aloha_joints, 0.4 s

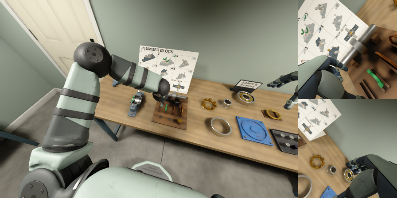R joints 169 58 47 103 80 -19 -52, 448 -357 343, 0 0 -100, 100 0 0, 81, tips 13 -10 103, 18 89 104, 3 90 105, -11 90 102. L joints 123 7 55 106 56 13 6, 513 23 94, -1 -1 -100, -100 1 1, 43, tips 12 -1 104, 12 -78 105, 6 -36 62, -8 -34 55. Torso joints 722. Base. Head 14 52. Camera 127 16 599, 60 15 -79, 25 -97 0
[2.145, 0.114, 0.959, 1.849, 0.970, 0.224, 0.107, 0.53, 0.012, -0.001, 0.104, 0.012, -0.078, 0.105, 0.006, -0.036, 0.062, -0.008, -0.034, 0.055, 2.956, 1.017, 0.814, 1.797, 1.391, -0.330, -0.904, 1.00, 0.013, -0.010, 0.103, 0.018, 0.089, 0.104, 0.003, 0.090, 0.105, -0.011, 0.090, 0.102, 0.722, 0.000, 0.000, 0.000, 0.249, 0.902]

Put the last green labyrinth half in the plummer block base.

[2.090, 0.010, 0.959, 1.776, 0.971, 0.239, 0.151, 0.54, 0.012, -0.002, 0.104, 0.012, -0.077, 0.105, 0.006, -0.036, 0.061, -0.008, -0.034, 0.056, 2.956, 1.015, 0.815, 1.798, 1.391, -0.331, -0.901, 1.00, 0.013, -0.010, 0.103, 0.018, 0.089, 0.104, 0.003, 0.090, 0.105, -0.011, 0.090, 0.102, 0.722, 0.000, 0.000, 0.000, 0.248, 0.902]
